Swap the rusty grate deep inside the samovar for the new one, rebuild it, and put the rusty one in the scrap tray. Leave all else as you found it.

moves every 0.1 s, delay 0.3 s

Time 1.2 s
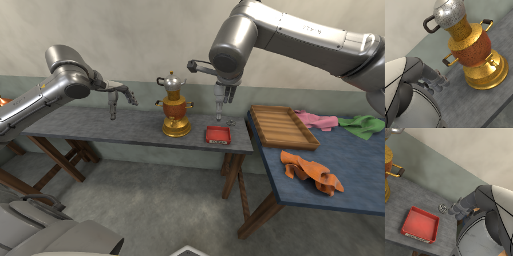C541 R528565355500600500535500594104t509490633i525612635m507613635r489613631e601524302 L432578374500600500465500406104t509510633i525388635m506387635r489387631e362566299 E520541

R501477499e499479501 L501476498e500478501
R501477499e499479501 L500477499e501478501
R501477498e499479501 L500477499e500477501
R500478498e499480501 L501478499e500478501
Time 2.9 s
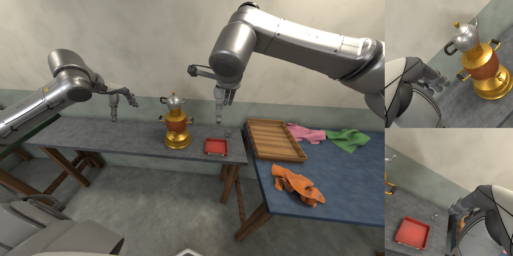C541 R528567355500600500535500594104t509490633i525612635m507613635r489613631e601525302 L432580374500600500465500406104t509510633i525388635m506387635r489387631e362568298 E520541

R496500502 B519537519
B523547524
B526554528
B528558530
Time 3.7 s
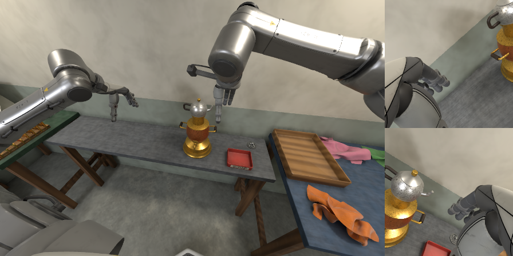C541 R528567355500600500535500594104t509490633i525612635m507613635r489613631e597525306 L431581374500600500465500406104t509510633i525388635m506387635r489387631e358568299 E520541

B524549526
B520540521
B515530516
B509519510
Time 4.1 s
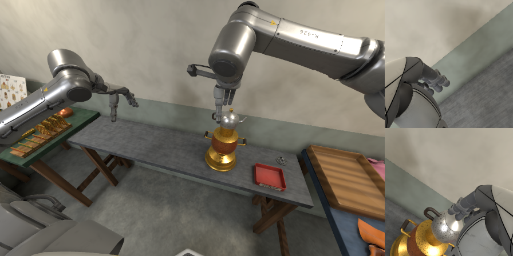C541 R528567355500600499535500594104t509490633i525612635m507613635r489613631e599525304 L432581374500600500465500406104t509510633i525388635m506387635r489387631e360568298 E520541

hold
hold
hold
hold
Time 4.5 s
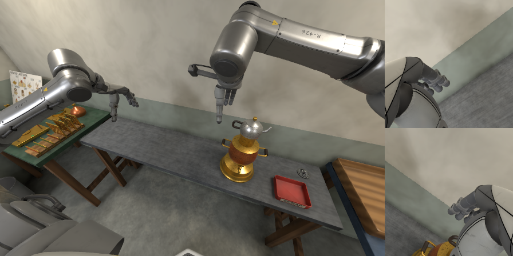C541 R529567354500600499535500594104t509490633i525612635m507613635r489613631e602525301 L433581373500600500465500406104t509510633i525388635m506387635r489387631e363567297 E520541

hold
hold
hold
hold
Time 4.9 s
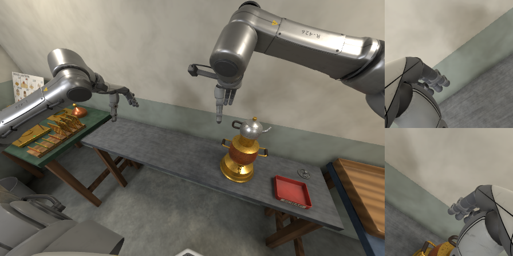C541 R528567355500600500535500594104t509490633i525612635m507613635r489613631e600525303 L432580374500600500465500406104t509510633i525388635m506387635r489387631e361568298 E520541

hold
hold
hold
E490503
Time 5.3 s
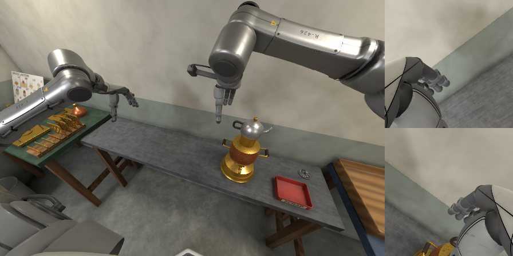C541 R528567355500600500535500594104t509490633i525612635m507613635r489613631e601525302 L432580374500600500465500406104t509510633i525388635m506387635r489387631e362568298 E520541

E466509
E439516
E423520
E430518
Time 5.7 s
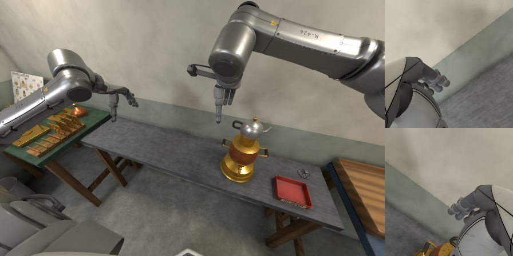C541 R526567356500600500534500594104t509490633i525612635m507613635r489613631e600525304 L429580373500600500466500406104t509510633i525388635m506387635r489387631e361568296 E519541

hold
hold
hold
hold
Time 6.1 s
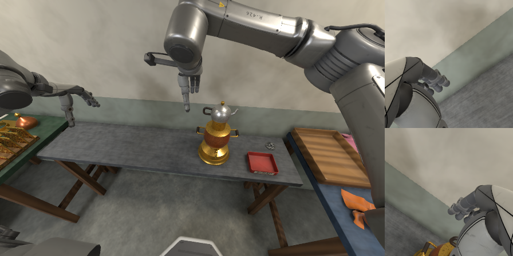C545 R490566359500600500506500600104t509490633i525612635m507613635r489613631e576524329 L393579348500600500494500400104t509510633i525388635m506387635r489387631e348566255 E503545

hold
hold
hold
hold
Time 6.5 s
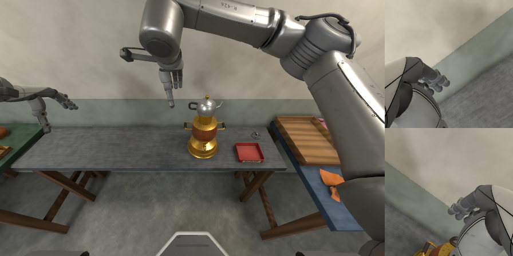C546 R484566358500600500502500600104t509490633i525612635m507613635r489613631e571523333 L388579343500600500499500400104t509510633i525388635m506387635r489387631e347566248 E500546

R501500497499501501500
R500501494497502503500e501500500
R499502490495503506500e503498499
R499503485492504508500e506498499
R498503481489506510500e507499499
R497503476486509513500e509498498
R496502472483512515500e511497497
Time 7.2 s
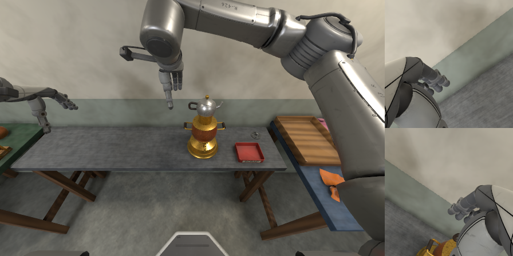C546 R483567355494600495505505600104t509490633i525612635m507613635r489613631e573523332 L388579343500600500499500400104t509510633i525388635m506387635r489387631e347566248 E500546

R496500469479515516500e513497497
R496496466475519517500e514495496
R496492464472523517500e516494495
R495487463468527517500e517496495
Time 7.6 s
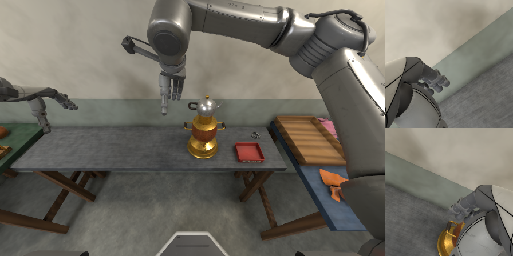C546 R481568346477595480514524596104t509490633i525612635m507613635r489613631e576521331 L388579343500600500499500400104t509510633i525388635m506387635r489387631e347566248 E500546

R494481464464531516500e519495494
R495475468460535515500e521496493
R495469473456538514500e523497492
R496463480452541512500e524498491
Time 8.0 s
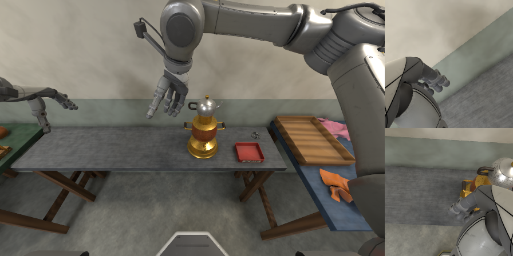C546 R476563330442570458533567567104t509490633i525612635m507613635r489613631e585518328 L388579343500600500499500400104t509510633i525388635m506387635r489387631e347566248 E500546

R497458489448543510500e525498490
R499455499445543509500e527499489
R502452511443543509500e529502488
R507452524442543510500e532505486
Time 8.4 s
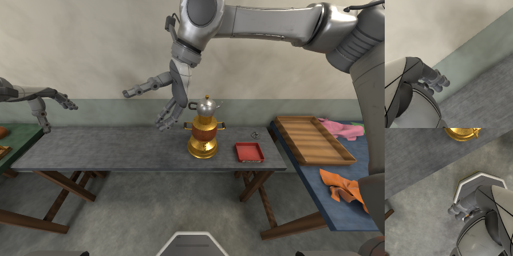C546 R472549320410531470535594493104t509490633i525612635m506613635r489613631e594516324 L388579343500600500499500400104t509510633i525388635m506387635r489387631e347566248 E500546

R513453540442543513500e534508484
R522457556442544516500e536513483
R535466570443546518500e539519481
R549479581445548518500e540523479
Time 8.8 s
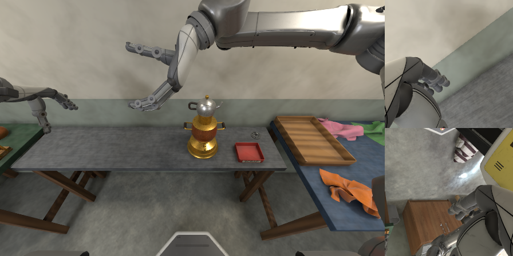C546 R473529329402511516493556418104t509490633i525612635m506613635r489613631e607515318 L387579343500600500499500400104t509510633i525388635m506387635r489387631e347566248 E500546

R562496584449548517500e538525478
R572514579453547514500
R578532566456544510500
R582544551458541507500e530525476
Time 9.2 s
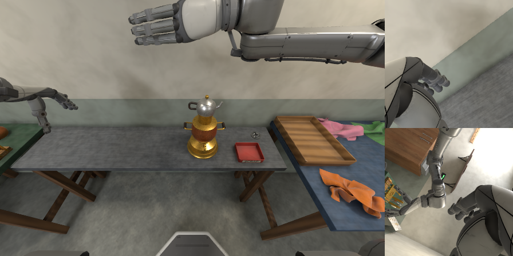C546 R489518360426523563433479429104t509490633i525612635m506613635r489613631e622522309 L387579343500600500499500400104t509510633i525388635m506387635r489387631e347566248 E500546

R581552535460538505500e527523476
R578559518462535502500e523517476
R573559505464532500500e520513477
R566557493466527498500e517511479
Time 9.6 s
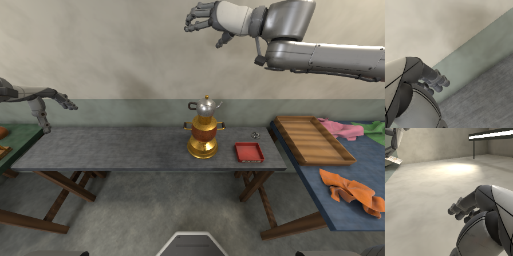C546 R518530384458554573417445493104t509490633i525612635m506613635r489613631e631528301 L387579343500600500499500400104t509510633i525388635m506387635r489387631e347566248 E500546

R559553483469524497500e514507480
R551548476472520496500e511503482
R543541473474517496500e509503485
R535533473478514496500e507503488
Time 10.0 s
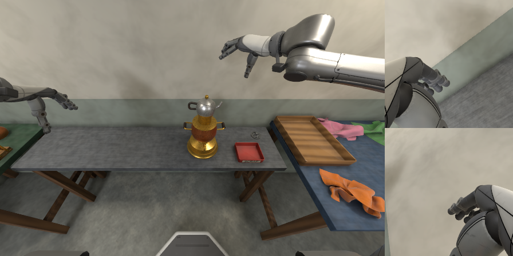C546 R551559386486589544431460560104t509490633i525612635m506613635r489613631e642534288 L387579343500600500499500400104t509510633i525388635m506387635r489387631e347566248 E500546

R529526475482512496500e505503491
R522519479486509497500e504502493
R516513483489506498500e502501496
R509507489493503498500
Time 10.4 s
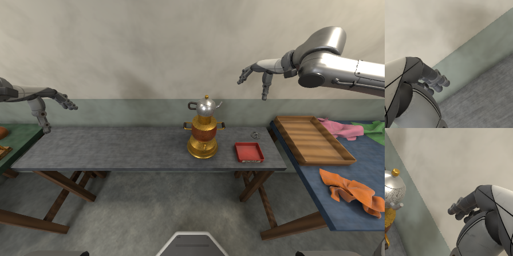C546 R568575374497599514447487584104t509490633i525612635m506613635r489613631e645535282 L387579343500600500499500400104t509510633i525388635m506387635r489387631e347566248 E500546

R504503494
hold
hold
hold
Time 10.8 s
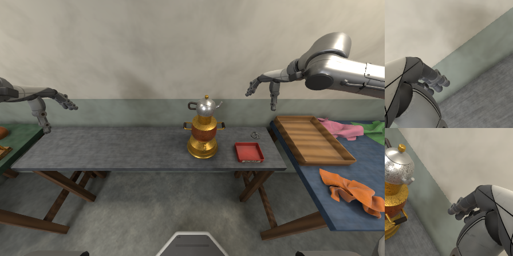C546 R573580367500600500454500589104t509490633i525612635m506613635r489613631e646535280 L387579343500600500499500400104t509510633i525388635m506387635r489387631e347566248 E500546

hold
hold
R501498499
R501498498
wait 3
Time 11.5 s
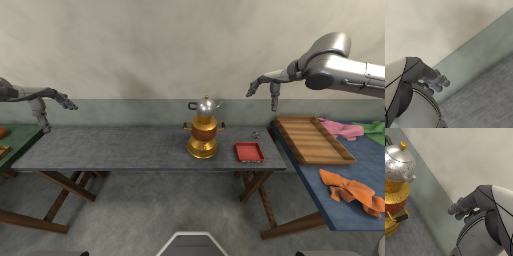C546 R574580367500600500453500588104t509490633i525612635m506613635r489613631e646535280 L387579343500600500499500400104t509510633i525388635m506387635r489387631e347566248 E500546

hold
L501500500500500499500
L504501503500499498500
L507503506500499496500e502507510
L510504510500498495500e504511517
L513506514499498493500e505515520
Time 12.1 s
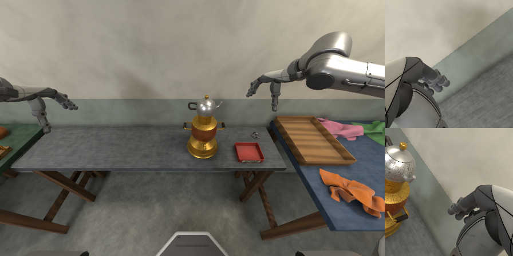C546 R574580367500600500453500588104t509490633i525612635m506613635r489613631e646535280 L387579344501600500499500400104t509510633i525388635m506387635r489387631e347566249 E500546

L518506518499498491500e507514526
L525507521499498490500e509517530
L531507524499498489500e511516534
L538506527498499489500e515516541
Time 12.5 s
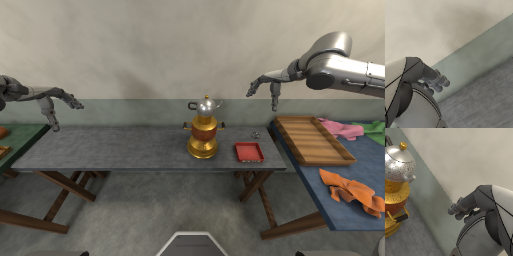C546 R574580367500600500453500588104t509490633i525612635m506613635r489613631e646535280 L392581349509600499501498400104t509510633i525388635m506387635r489387631e349572256 E500546

L545505530497500489500
L554502532497501490500
L561499532496502491500
L569495531496503492500e531500559
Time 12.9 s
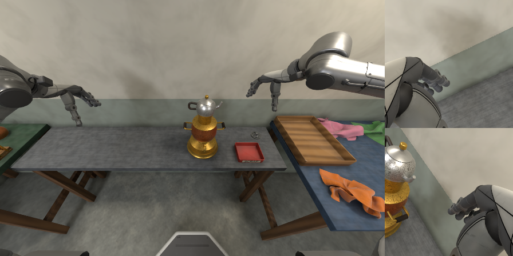C546 R574580367500600500453500588104t509490633i525612635m506613635r489613631e646535280 L404584358522597496503495400104t509510633i525388635m506387635r489387631e353576267 E500546

L574492529496503494500e535492560
L579489525497503497500e539486560
L582486520498504499500e544481559
L583484515498504501500e547474556
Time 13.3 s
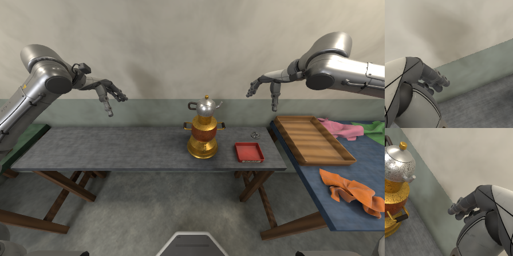C546 R574580367500600500453500588104t509490633i525612635m506613635r489613631e646535279 L433584372535593488498487401104t509510633i525388635m506387635r489387631e367578295 E500546

L581483510499503504500e549468551
L578483505500503506500e550462545
L573482502502502507500e553459540
L567483499503501509500e551459532
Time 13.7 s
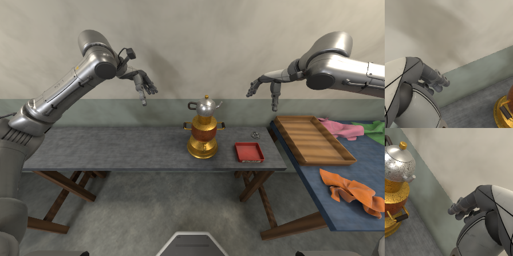C546 R573580367500600500453500588104t509490633i525612635m506613635r489613631e646535279 L466579379534592481493482402104t509510633i525388635m506387635r489387631e386567318 E500546

Re499500502 L560484496505500509500e550457526
L553485495506500509500e547456519
L544486495506500509500e542460513
L537487495507499509500e540463509
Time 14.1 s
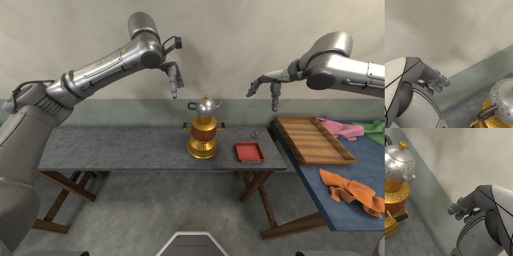C546 R573580367500600500453500588104t509490633i525612635m506613635r489613631e646535279 L492573380523595481493483402104t509510633i525388635m506387635r489387631e402554329 E500546

L530489495507498508500e535467505
L524490496507498507500e530471502
L518491497506499506500e526479501
L513493497505499504500e519484500
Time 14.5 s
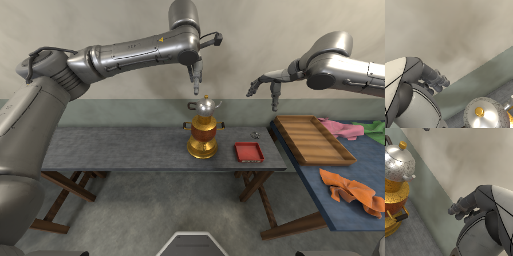C546 R573580367500600500453500588104t509490633i525612635m506613635r489613631e646534279 L511568379510599490495490401104t509510633i525388635m506387635r489387631e419536335 E500546

L508495498503499503500e514490500
L503497498e508494500
L500498498501500500500
L499499498
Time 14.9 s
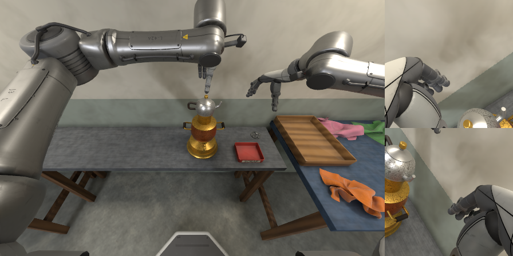C546 R573580367500600500453500588104t509490633i525612635m506613635r489613631e645534279 L520565378501600499498499400104t509510633i525388635m506387635r489387631e431525335 E500546

hold
R499499499 L499499499
hold
hold
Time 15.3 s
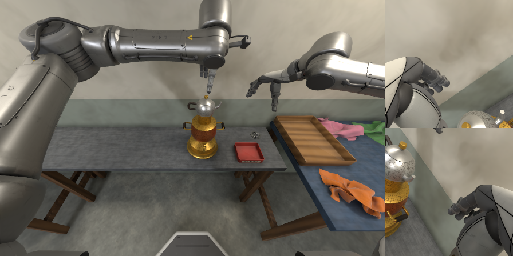C546 R573580367500600500453500588104t509490633i525612635m506613635r489613631e646534279 L520564378500600500498500400104t509510633i525388635m506387635r489387631e432524335 E500546

L498499498
hold
L498498498
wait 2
L499506499
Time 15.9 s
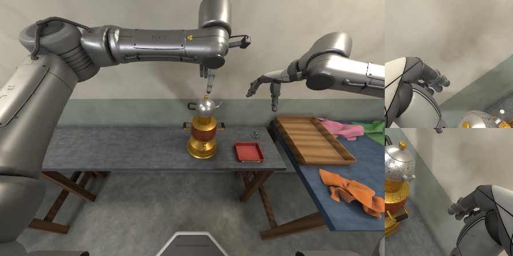C546 R573580367500600500453500588104t509490633i525612635m506613635r489613631e646535279 L520564378500600500498500400104t509510633i525388635m506387635r489387631e431524335 E500546

L499515499
L499527499
L499535499
L499541498
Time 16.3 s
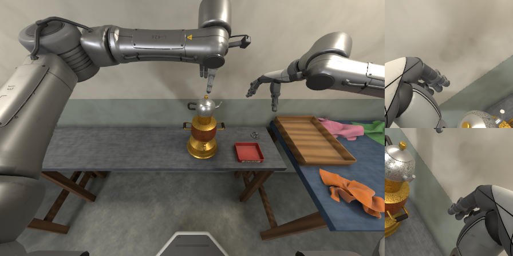C546 R573580367500600500453500588104t509490633i525612635m506613635r489613631e645534279 L520565378500600500498500400104t509510633i525388635m506387635r489387631e431525335 E500546

L499541498e499523503
L499537498
L499532499
L499524499
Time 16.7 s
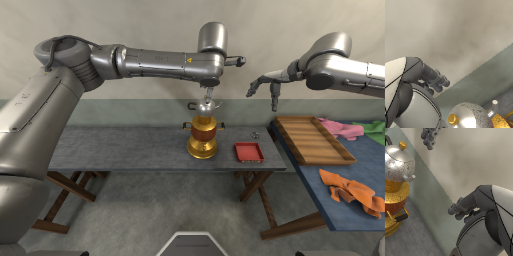C546 R573580367500600500453500588104t509490633i525612635m506613635r489613631e646534279 L520579378500600500498500400104t509510633i525388635m506387635r489387631e431533336 E500546

L499518499
L499509498
L499503498
hold
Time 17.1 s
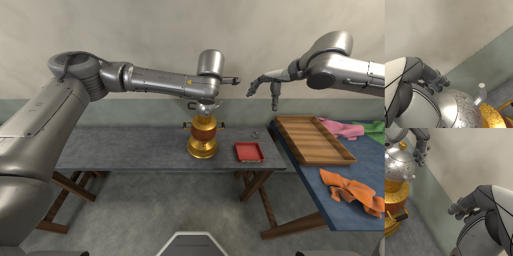C546 R573580367500600500453500588104t509490633i525612635m506613635r489613631e645534279 L520593378500600500498500400104t509510633i525388635m506387635r489387631e430541337 E500546

hold
Rt500503501i500497501m500496500r500497500 Lt500497501i500503501m500503500r500503500
Rt501505501i500495501m500495500r500495500 Lt501495501i500505501m500505500r500505500
Rm500495500r500495500 Lm500505500r500505500
Rt501503500i500497500m500497500r500496500 Lt501496500i500503500m500505500r500505500
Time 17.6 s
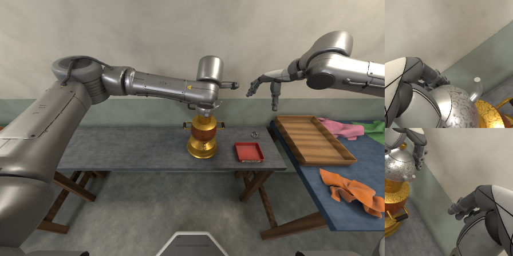C546 R573580367500600500453500588104t509490633i525612635m506612635r489613631e645534279 L520595377500600500498500400104t509510633i525388635m506388635r489387631e430542337 E500546

Rt500503500i500499500r500498500 Lt501497499i500503499m500505500r500505500
Rt500511502i500495501m500496500 Lt501497500m500505500r500505500
Rt500499500i500501500m500499500 Lt501496500i500504500m500505500r500505500
Rt500506500i500497500m500498500 Lt500499500i500505500m501500500r500505500
